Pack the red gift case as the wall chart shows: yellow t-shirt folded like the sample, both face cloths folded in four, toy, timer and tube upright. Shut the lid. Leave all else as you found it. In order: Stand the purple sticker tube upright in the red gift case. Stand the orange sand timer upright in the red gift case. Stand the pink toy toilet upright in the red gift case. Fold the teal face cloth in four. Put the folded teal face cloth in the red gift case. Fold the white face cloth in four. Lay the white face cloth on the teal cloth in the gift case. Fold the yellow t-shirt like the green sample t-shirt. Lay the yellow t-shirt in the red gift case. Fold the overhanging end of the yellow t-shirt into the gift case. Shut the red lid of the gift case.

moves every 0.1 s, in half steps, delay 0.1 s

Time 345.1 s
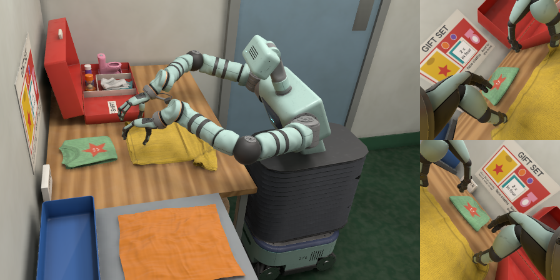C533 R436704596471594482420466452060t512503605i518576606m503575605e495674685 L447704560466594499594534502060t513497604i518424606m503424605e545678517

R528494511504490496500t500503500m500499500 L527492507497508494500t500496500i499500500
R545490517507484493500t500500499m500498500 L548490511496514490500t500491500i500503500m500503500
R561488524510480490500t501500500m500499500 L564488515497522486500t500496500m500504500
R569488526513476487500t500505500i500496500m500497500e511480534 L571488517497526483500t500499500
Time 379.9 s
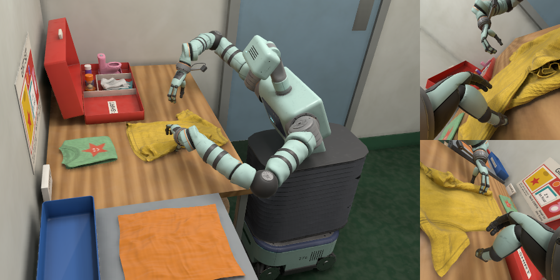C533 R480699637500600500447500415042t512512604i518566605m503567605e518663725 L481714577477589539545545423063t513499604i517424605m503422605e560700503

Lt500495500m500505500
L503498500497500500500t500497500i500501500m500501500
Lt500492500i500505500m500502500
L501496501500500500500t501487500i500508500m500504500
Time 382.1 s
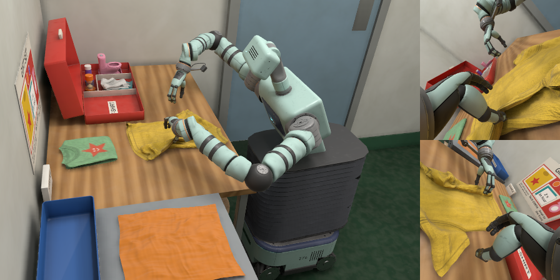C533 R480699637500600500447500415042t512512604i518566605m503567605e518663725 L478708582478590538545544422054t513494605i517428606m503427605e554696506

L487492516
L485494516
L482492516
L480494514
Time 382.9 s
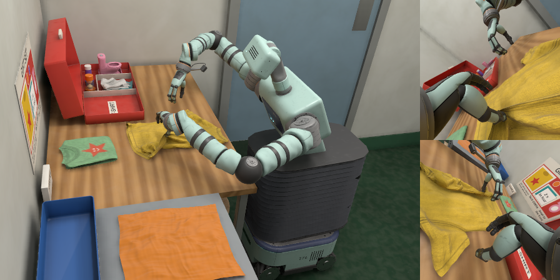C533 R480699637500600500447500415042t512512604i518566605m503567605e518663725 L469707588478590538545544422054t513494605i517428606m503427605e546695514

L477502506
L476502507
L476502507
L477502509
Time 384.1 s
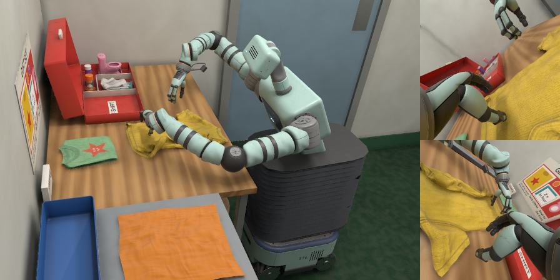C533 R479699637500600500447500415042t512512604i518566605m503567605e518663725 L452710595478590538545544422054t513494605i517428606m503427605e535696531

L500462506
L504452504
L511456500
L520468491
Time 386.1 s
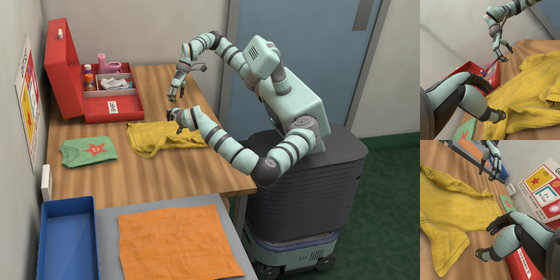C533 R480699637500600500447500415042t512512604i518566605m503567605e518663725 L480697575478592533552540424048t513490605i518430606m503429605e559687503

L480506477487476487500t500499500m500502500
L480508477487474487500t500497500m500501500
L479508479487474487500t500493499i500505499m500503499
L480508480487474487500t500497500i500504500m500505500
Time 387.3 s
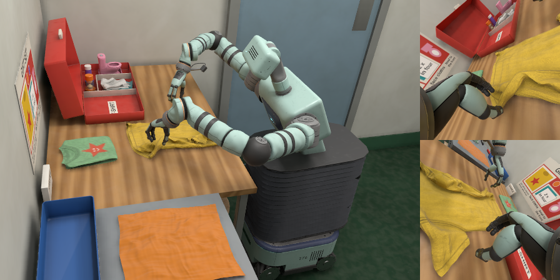C533 R480699637500600500447500415042t512512604i518566605m503567605e518663725 L467707562497600502590504457031t513481605i518439605m504437605e550675511

L489518492497490494500t500495499i500503500m500502500
L496518496497492497500t500499500i500502500
L500518500t500498500m500501500
L503518500500498500500t500494499i500504499m500502500
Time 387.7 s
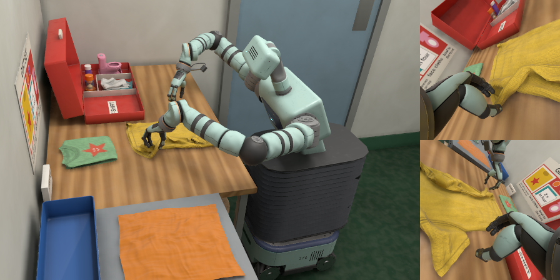C533 R480699637500600500447500415042t512512604i518566605m503567605e518663725 L465712561500600500593500463027t513479604i518441605m504439605e549676513

L503516500t499500500i500501500m500500501
L501514499t500502500i500499500m500502500
L501510499m500502500
L503506500
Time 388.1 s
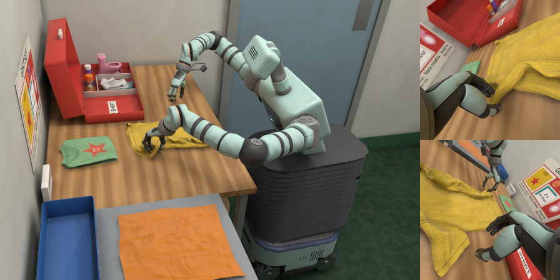C533 R480699637500600500447500415042t512512604i518566605m503567605e518663725 L465715561500600500593500463025t513479604i518442605m503440605e549678512

hold
hold
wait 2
L503500500t500499500
L503502500t500495499i500503499m500502499
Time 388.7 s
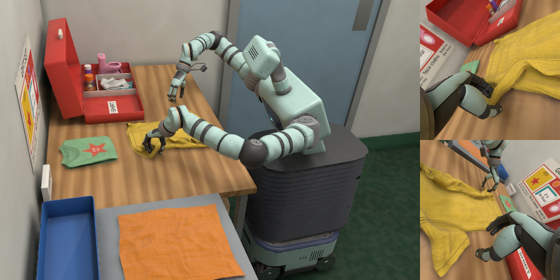C533 R480699637500600500447500415042t512512604i518566605m503567605e518663725 L465716561500600500593500463026t513480604i518441605m503441605e549678512

L503502500t500496500i500504500m500505500
L503502500t500496500
Li500503501
Lt500498500i500501500m500500499
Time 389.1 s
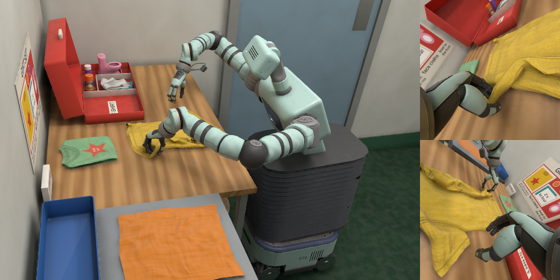C533 R480699637500600500447500415042t512512604i518566605m503567605e518663725 L465717561500600500593500463017t513475604i518445605m503446605e549679512

Lt500493499i500504499m500502499
Lt500497500i500504500m500503500
Lt500499500i500502500m500500501
Lt500496499i500505499m500502500
Lt500502500i500501500m500499500
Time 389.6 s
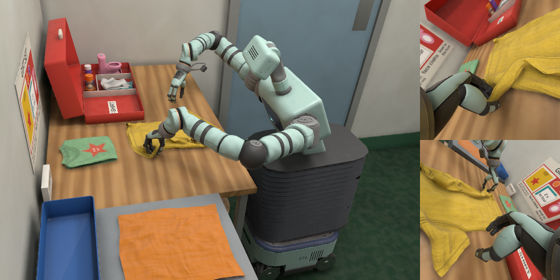C533 R480699637500600500447500415042t512512604i518566605m503567605e518663725 L465717561500600500593500463009t513471603i518450605m503448605e549679512

Lt500497499i500503499m500502499
Lt500502501i500499501m500501500
Lt500499500i500501500
Lt500494499i500504499m500502500
Lt501488496i500508497m500504499
hold
Lm500503499
Li499505498
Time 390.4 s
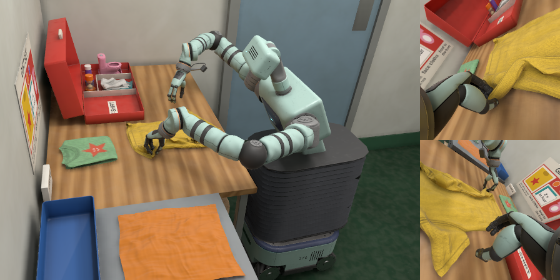C533 R480699637500600500447500415042t512512604i518566605m503567605e518663725 L465717561500600500593500463001t513466602i517454604m503452604e549679512

hold
Lt501492497m500502499
hold
Li500506498
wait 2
L501494499500502500500
L499490499500504500500
L497484500500506500500
L496478499500508500500
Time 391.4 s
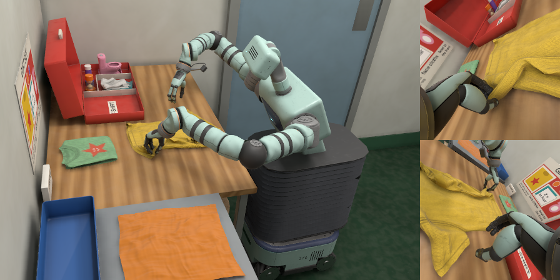C533 R480699637500600500447500415042t512512604i518566605m503567605e518663725 L465717561500600500592500462001t513466603i518454604m503452604e549679512

L493478501500510500500
L492480503500510500500
L490482504500510500500
L489482503500512503500
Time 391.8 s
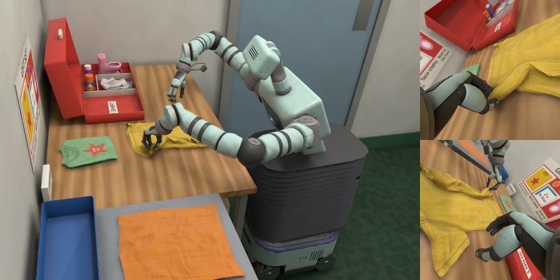C533 R480699637500600500447500415042t512512604i518566605m503567605e518663725 L462712561501600500589500454001t513466603i518454604m503452604e546678515

L487486504499516501500
L484488507500520500500
L480488511500522500500
L479490513500522500500
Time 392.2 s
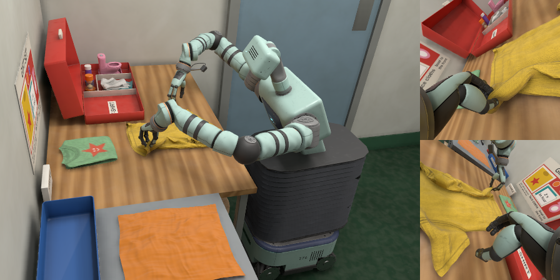C533 R480699637500600500447500415042t512512604i518566605m503567605e518663725 L458710562500600500582500443001t513466603i518454604m503452604e542679520

L480490514500522500500
L482492516500520503500
L486494517500520503500
L489498517500520500500
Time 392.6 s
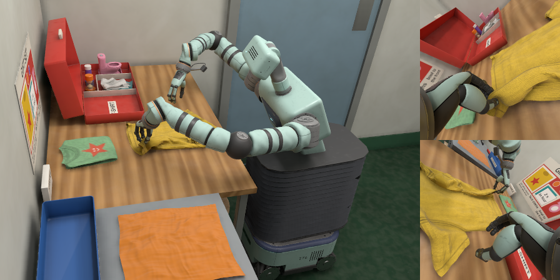C533 R480699637500600500447500415042t512512604i518566605m503567605e518663725 L453709566500600500571500430001t514466603i518454604m503452604e537680528

L490502518500518500500
L489504520499516501500
L490506518499518501500
L494508517500518500500
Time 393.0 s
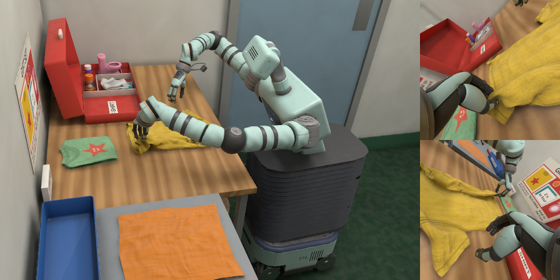C533 R480699637500600500447500415042t512512604i518566605m503567605e518663725 L450710570500600500561500421001t514466603i518454604m503452604e532681538

L497510514500514500500
L500508514500510500500
L503510511499506501500
L504512507500504503500
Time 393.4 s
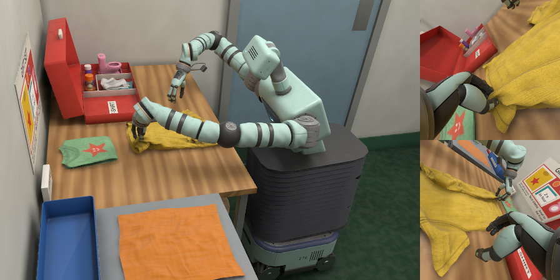C533 R479699637500600500447500415042t512512604i518566605m503567605e518663725 L449712574500600500552500415001t514466603i518454604m503452604e530681544

L504508504501504501500
L504504501
L506500500
hold
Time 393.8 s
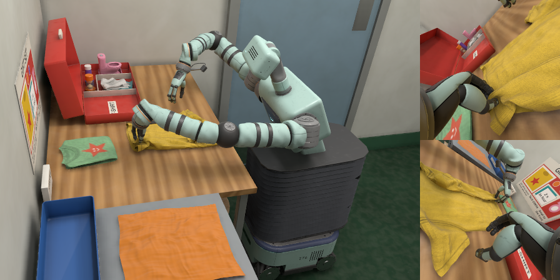C533 R479699637500600500447500415042t512512604i518566605m503567605e518663725 L448715575500600500550500414000t514466603i518454604m503452604e530682545

L507496499500500500500
hold
hold
L504498504
L504496507t500496499i499503499m501500500
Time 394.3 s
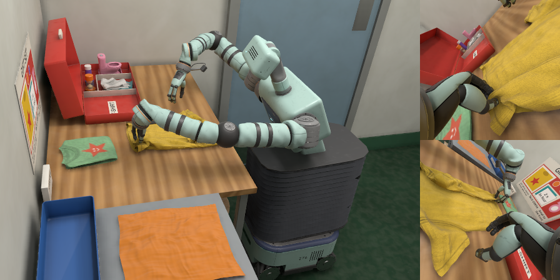C533 R480699637500600500447500415042t512512604i518566605m503567605e518663725 L448715575500600500550500414000t514466603i518454604m503452604e529682545

L506494508t499505501i500496501m500495501
L506496508t499508502i500494501
L506496508t499514502i500488501m500490501
L506496508t500506501i500495501m500497501
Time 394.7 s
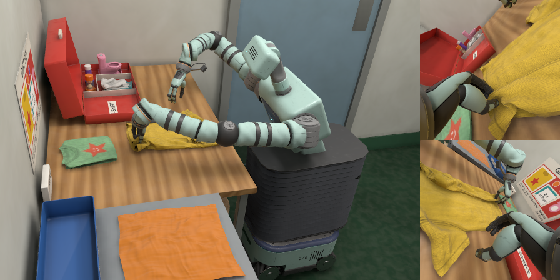C533 R480699637500600500447500415042t512512604i518566605m503567605e518663725 L448714577500600500550500414010t513471604i518449605m504448605e529682547

L506496508t500508500i500493500m500494500
L504496507t500508500i500493500m500493500
Lt500507500
L507496501
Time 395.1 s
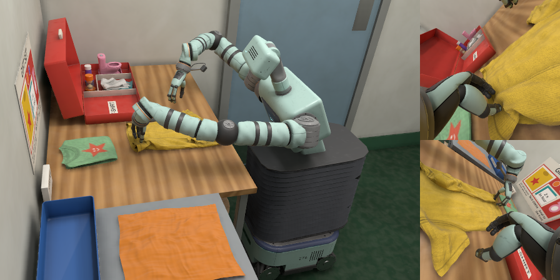C533 R480699637500600500447500415042t512512604i518566605m503567605e518663725 L447714578500600500550500414029t513481604i518440605m504440605e529682548

hold
hold
hold
hold
L507492501t500501500
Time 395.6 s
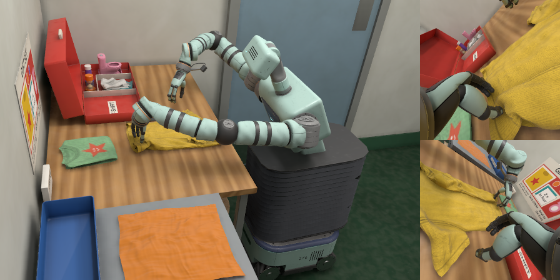C533 R480699637500600500447500415042t512512604i518566605m503567605e518663725 L447714578500600500550500414034t512484604i518437605m504437605e529682548

L507484501t500502500i500498500m500498500
L507474501
L509468503t500502500i500498500m500498500
L511466503501500501500t500503500i500498500m500498500
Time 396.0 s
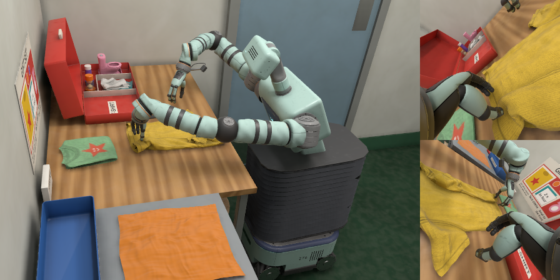C533 R480699637500600500447500415042t512512604i518566605m503567605e518663725 L448710579500600500550500414037t512485604i518436605m504435605e529679550

L517468503504502501500i500498500m500498500
L531472497511504506500t500503500i500497500m500497500e515506442
L548476494518506510500m500498500
R503496497 L569478490523508511500t500504500i500496500m500497500
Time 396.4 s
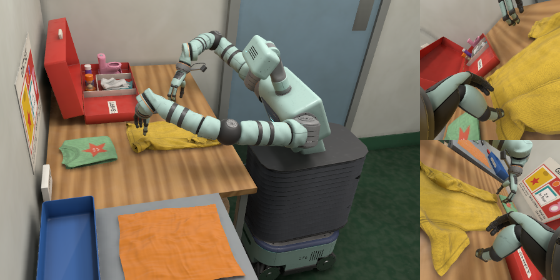C533 R479699637500600500447500415042t512512604i518566605m503567605e518663725 L453704579496600508548509413043t512488604i518433605m504433605e533680536

L583476487524508510500t501502500i500498500
L593478485524508510500t501504500i500496500m500496500
L599482485523510508500t500502500i500498500m500498500
L596486488523510508500t500505500i500496500m500496500
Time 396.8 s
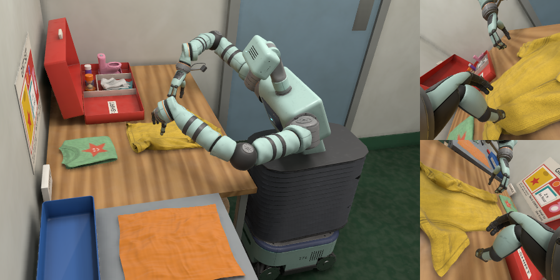C533 R480699637500600500447500415042t512512604i518566605m503567605e518663725 L472700577488596525541527413050t513492604i518429606m504429605e546687514

L589490490521508510500t500502500i500498500m500498500e565530437
L579494494517508506500t500504500i500497500m500497500e555522453
L568498500511506503500m500498500e548518466
L559504503t500502500
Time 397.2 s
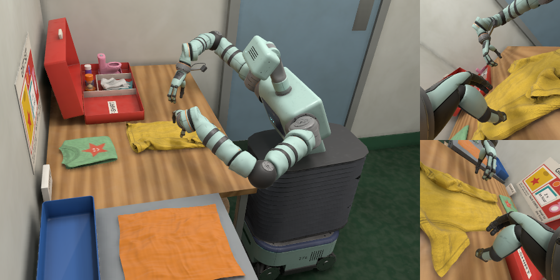C533 R479699637500600500447500415042t512512604i518566605m503567605e518663725 L489699576484592537535540415056t513495605i518426606m503426605e560692502

L558510504
L555516504
L550518504
L545522505
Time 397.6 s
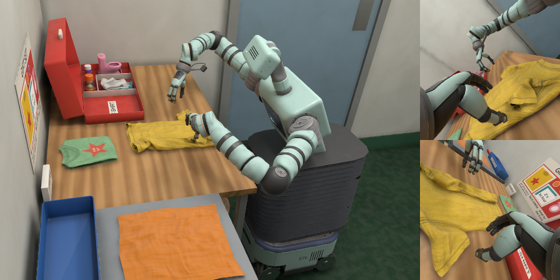C533 R480699637500600500447500415042t512512604i518566605m503567605e518663725 L501702577484591537535541415058t513496605i518426606m503426605e568693497

L541524507
L531518505
L518510504
L509504503
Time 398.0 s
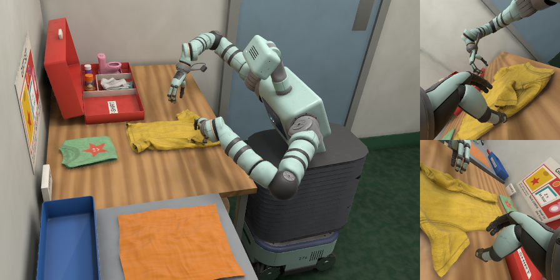C533 R480699637500600500447500415042t512512604i518566605m503567605e518663725 L507707578484591537535541415058t513496605i518426606m503426605e573694495

L504500501
hold
hold
L501500501
L499504504
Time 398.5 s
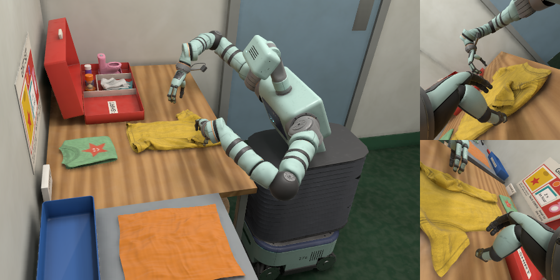C533 R480699637500600500447500415042t512512604i518566605m503567605e518663725 L508707578484591537535540415058t513496605i518426606m503426605e573695495

L497508509
L497512511
L497512514
L497508514
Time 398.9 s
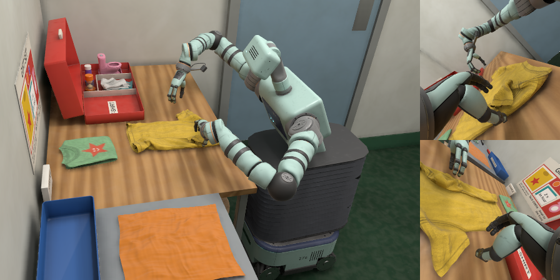C533 R479699637500600500447500415042t512512604i518566605m503567605e518663725 L507710580485591537535540415058t513496605i518426606m503426605e572696496

L496504516
L497502517
L497500517
L497498517
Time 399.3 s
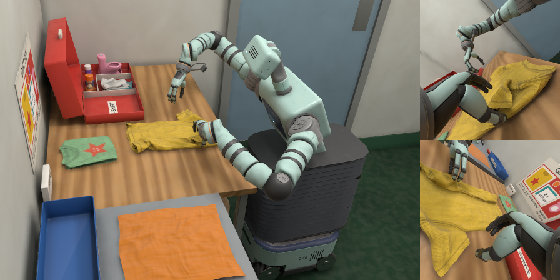C533 R480699637500600500447500415042t512512604i518566605m503567605e518663725 L505712583485591537535540415058t513496605i518426606m503426605e569697497

L497496517
L497496517
L496496518
L496494518
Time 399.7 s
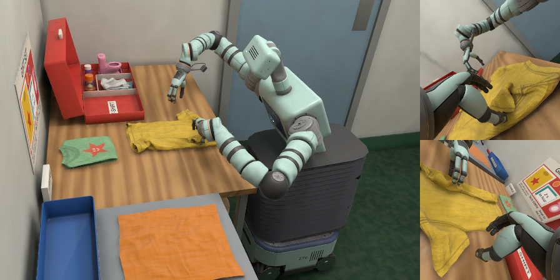C533 R480699637500600500447500415042t512512604i518566605m503567605e518663725 L504712587485591537535540415058t513496605i518426606m503426605e565698499

L497492517
L497492517
L497490517
L497486517
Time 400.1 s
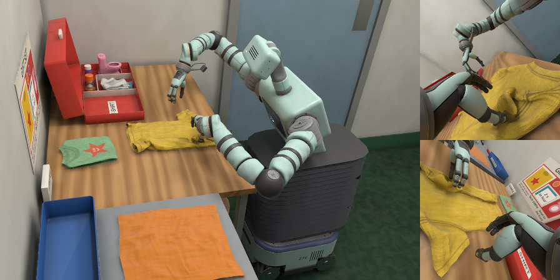C533 R480699637500600500447500415042t512512604i518566605m503567605e518663725 L503711591485591537535540415058t513496605i518426606m503426605e562697501

L497484520
L497484520
L496488521e482492513
L497492523
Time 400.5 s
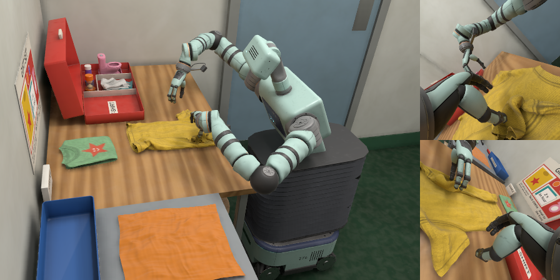C533 R479699637500600500447500415042t512512604i518566605m503567605e518663725 L502708595485592537535540415058t513496605i518426606m503426605e558695504

L496494524
L494496525
L494496525
L494498525
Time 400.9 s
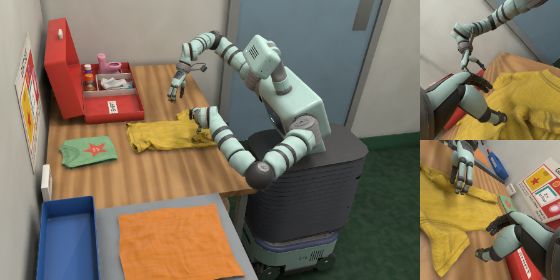C533 R479699637500600500447500415042t512512604i518566605m503567605e518663725 L500708601485592537535540415058t513496605i518426606m503426605e554694507

L496498527
L494498525
L493502527
L494506528
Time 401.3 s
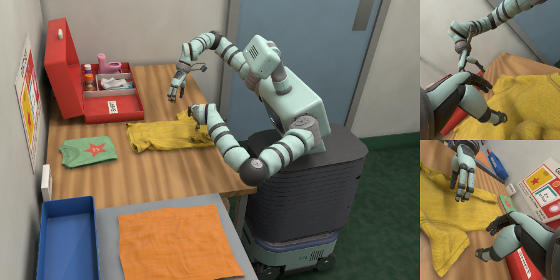C533 R480699637500600500447500415042t512512604i518566605m503567605e518663725 L499708607485592537535540415058t513496605i518426606m503426605e549695511

L494506528
L494506528
L494506523
L496502518
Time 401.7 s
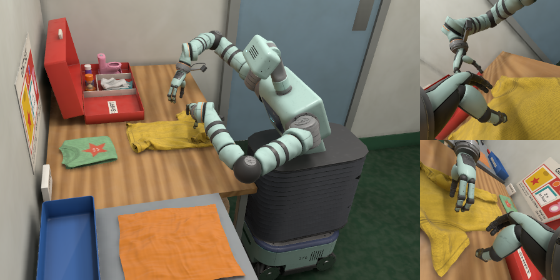C533 R479699637500600500447500415042t512512604i518566605m503567605e518663725 L497710613485592537535540415058t513496605i518426606m503426605e545696516

L497488514
L496474510
L497462506500498500500
L500458503497494497500t500499500
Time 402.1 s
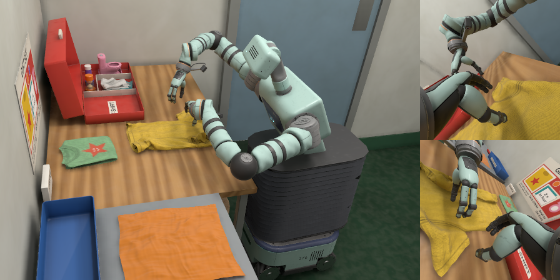C533 R479699637500600500447500415042t512512604i518566605m503567605e518663725 L495708616485592537535540415058t513496605i518426606m503426605e544694518

L497466497491486494500t500495500i500502500m500502500
L493474490487480490500t500498500i500501500
L490480482483476489500t500497500i500502500
L486484475483476489500t500493500i500505500m500503500
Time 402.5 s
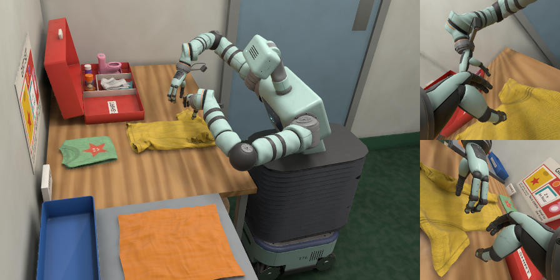C533 R479699637500600500447500415042t512512604i518566605m503567605e518663725 L494701615486595528547532417054t513493605i518427606m504427605e542682519

L480484466484476487500t500499500i500500499m500501500
L476486459484476487500t500495500i500503500m500503500
L473488451483476489500t500502500i500501500m500501500
L471490444483478489500t500501500m500502500
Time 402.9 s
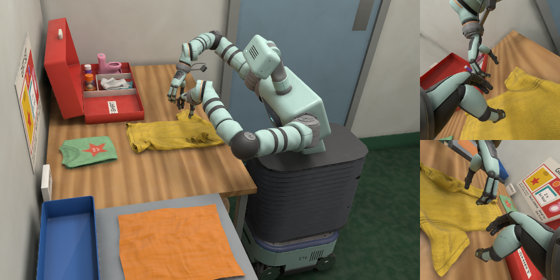C533 R479699637500600500447500415042t512512604i518566605m503567605e518663725 L488699606492599514564516425047t513489605i518430605m504430605e543673520

L470492439484478490500t500501500
L470492439486478492500m499500500
L476494451489484492500i500501500m500501500
L484496468493490496500
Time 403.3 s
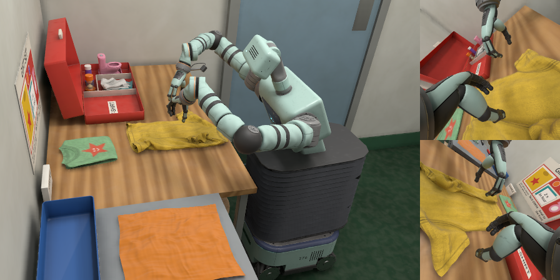C533 R479699637500600500447500415042t512512604i518566605m503567605e518663725 L482698593498600502576503435047t513490605i518431605m503430605e545669520

L494498486496496499500
L501496496
hold
hold
